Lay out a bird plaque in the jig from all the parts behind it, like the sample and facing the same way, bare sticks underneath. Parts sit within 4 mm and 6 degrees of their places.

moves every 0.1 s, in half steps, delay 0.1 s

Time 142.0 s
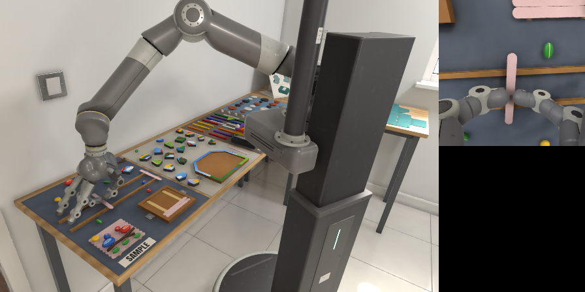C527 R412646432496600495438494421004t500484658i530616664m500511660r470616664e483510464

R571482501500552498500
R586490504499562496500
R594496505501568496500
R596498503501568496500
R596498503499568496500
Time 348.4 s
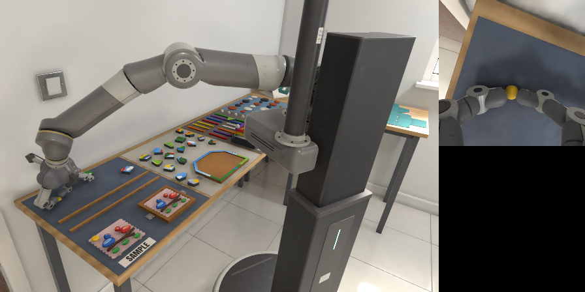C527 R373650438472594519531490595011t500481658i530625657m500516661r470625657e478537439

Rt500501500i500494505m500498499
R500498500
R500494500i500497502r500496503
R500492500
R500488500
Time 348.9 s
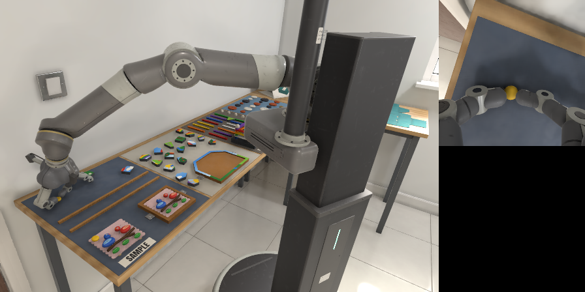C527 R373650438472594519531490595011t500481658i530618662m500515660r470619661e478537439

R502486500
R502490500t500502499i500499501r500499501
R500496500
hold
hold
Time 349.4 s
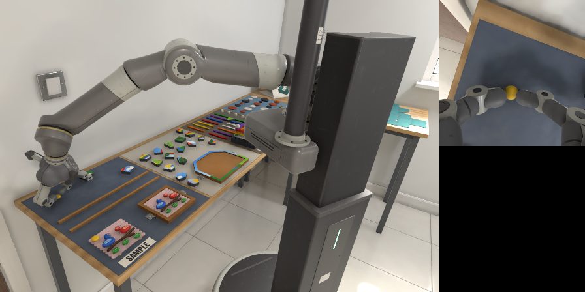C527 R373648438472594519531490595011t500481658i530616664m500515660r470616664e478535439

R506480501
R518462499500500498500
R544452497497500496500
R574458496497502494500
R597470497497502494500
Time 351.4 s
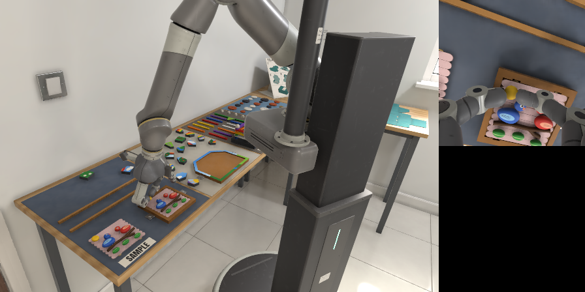C527 R450644435486599510531495595011t500481658i530615664m500515660r470616664e502487434

R500500500
hold
R502502500
R502506498
R502510498
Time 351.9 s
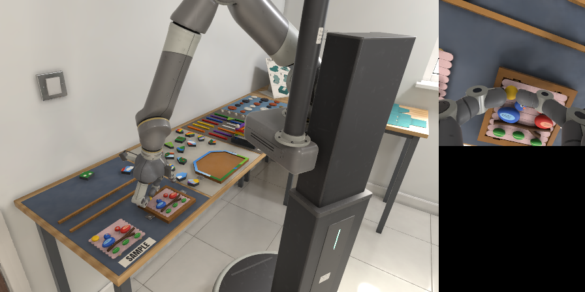C527 R450644435487599510531495595011t500481658i530615664m500515660r470616664e502487435

R502514500
R500512500
R500508500t500501499m500499500
R500504500
Rt500499500m500501500
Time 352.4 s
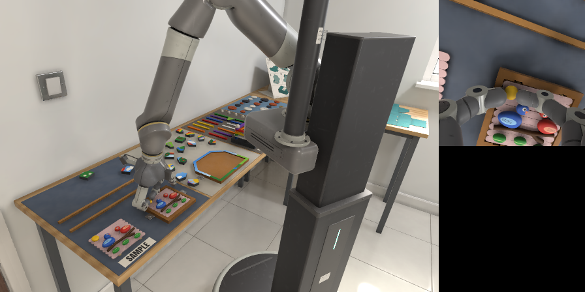C527 R450647435487599510531495595011t500481658i530615664m500515660r470616664e500489434

Rt500497500m500502499
hold
Rt500498500i500504497m500503500r500504497
Ri500506495r500506495
Ri500507494r500507494
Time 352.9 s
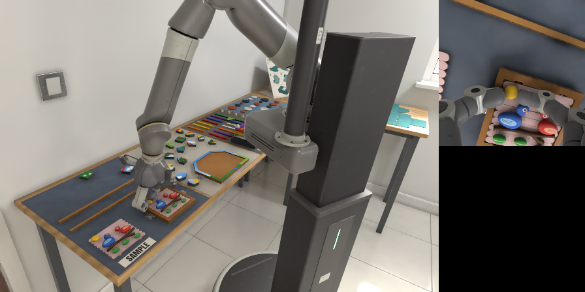C527 R450647435487599510531495595016t500479658i530616664m500517660r470617664e500489434

Ri500506495
Rr500503497
Rr500502498
R500496502t500496500m500504500
R500478502498500498500t500488502m500513500
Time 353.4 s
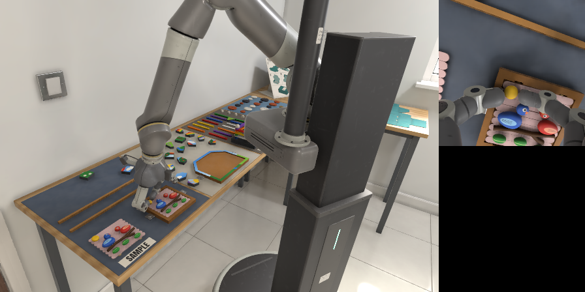C527 R450647435487599510531495595017t500478658i530624657m500519660r470624658e500489434

R500454500495500497500t500485502m500516502
R500426500495500495500m500513501
R500404502495500493500m500507501
R504390501492500491500t500496500e553440562
R512388502492500489500e558442560
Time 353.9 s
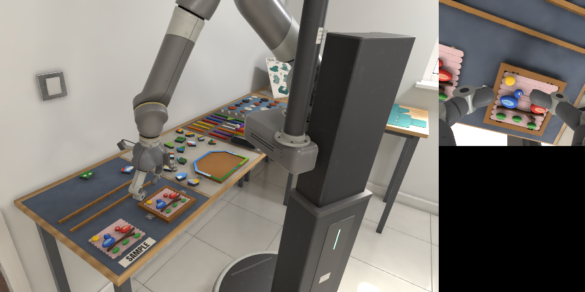C527 R450631435490599507531497595047t500464659i530624657m500535661r470624657e507479443

R536408508494500489500
R560436511494500491500
R564470510495500493500
R550498510495500493500
R527508506
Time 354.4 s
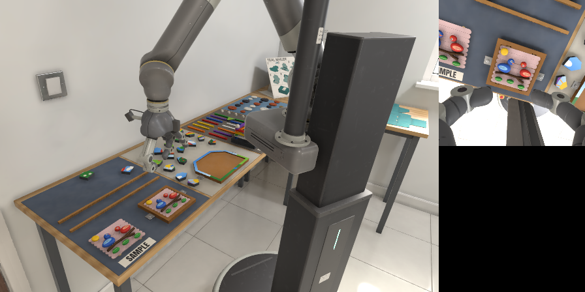C527 R461610437497600501531500595050t500463659i530624657m500535661r470624657e524465454

hold
hold
hold
hold
hold
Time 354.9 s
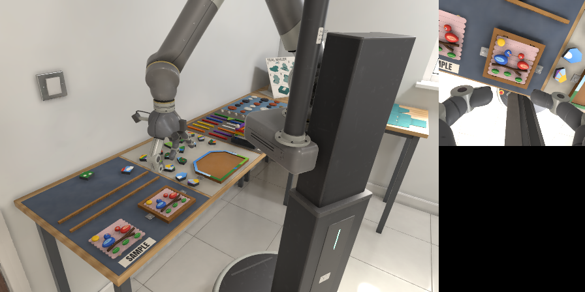C527 R465611438500600500531500595050t500463659i530624657m500535661r470624657e524465455

hold
hold
hold
hold
hold
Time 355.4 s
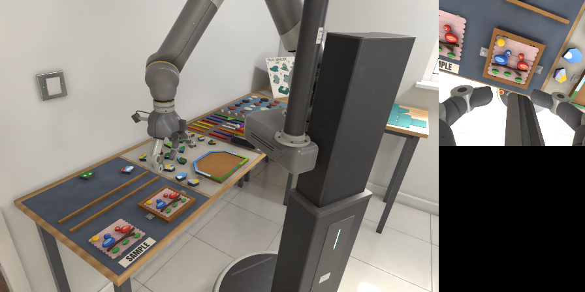C527 R465611438500600500531500595050t500463659i530624657m500535661r470624657e524465455

hold
hold
hold
hold
hold
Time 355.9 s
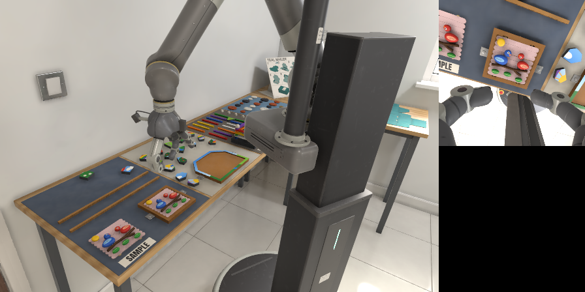C527 R465611438500600500531500595050t500463659i530624657m500535661r470624657e524465455

done
